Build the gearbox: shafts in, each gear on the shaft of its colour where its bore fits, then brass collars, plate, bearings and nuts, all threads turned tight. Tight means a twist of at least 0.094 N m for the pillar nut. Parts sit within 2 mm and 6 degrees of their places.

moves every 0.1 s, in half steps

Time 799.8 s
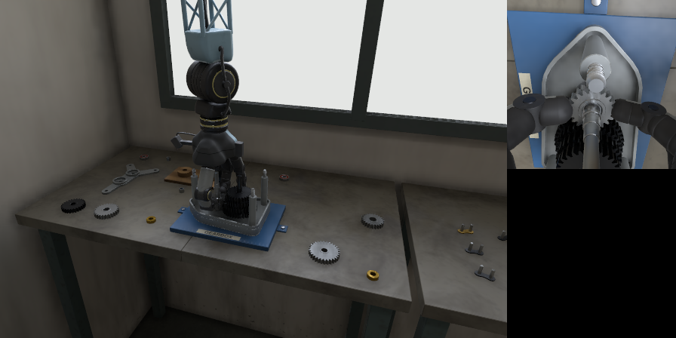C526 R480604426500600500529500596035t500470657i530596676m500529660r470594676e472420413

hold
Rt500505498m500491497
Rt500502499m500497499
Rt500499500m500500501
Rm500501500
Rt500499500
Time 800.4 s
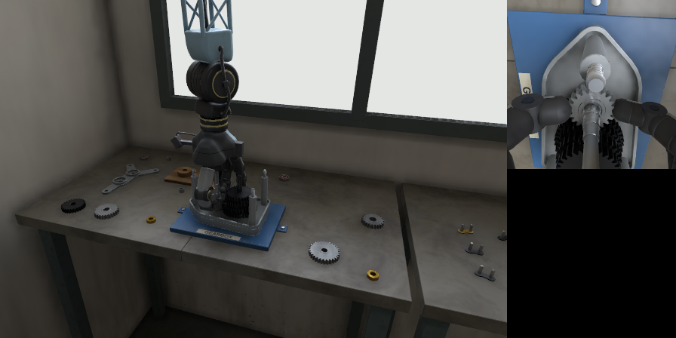C526 R480604426500600500529500596037t500469657i530596676m500529661r470594676e472420413

Rt500499500m500501500
Rt500497500m500503500
hold
Rt500497500
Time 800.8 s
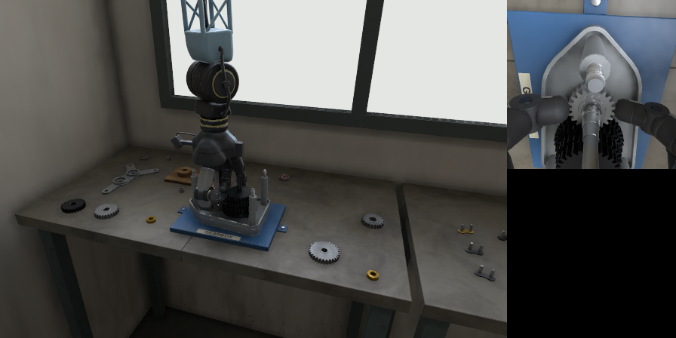C526 R480604426500600500529500596042t500467657i530596676m500532661r470594676e472420413

Rt500499500i500511494r500511494
R503496500t500499501i500517490r500517491
R508474500t500496504i500521487m500503502r500517491
R517448499t500496503i500516489m500504502r500516490
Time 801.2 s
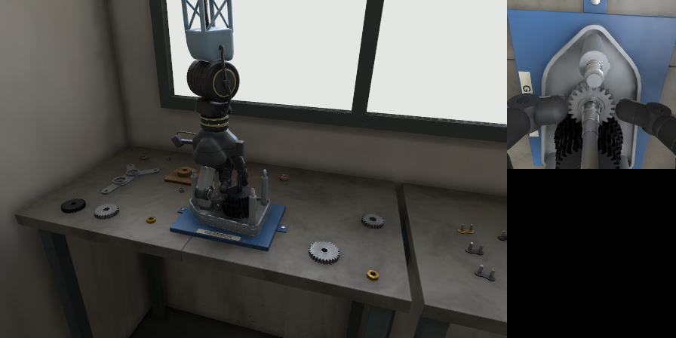C526 R480602426500600499529501596045t500465658i530610668m500533661r470609669e472418412

R532424497i500513490r500514489
R546412494500500500500t500498501i500509493r500512491
R561408496i500506495
R571416497500500500500t500499501r500504497e513430468
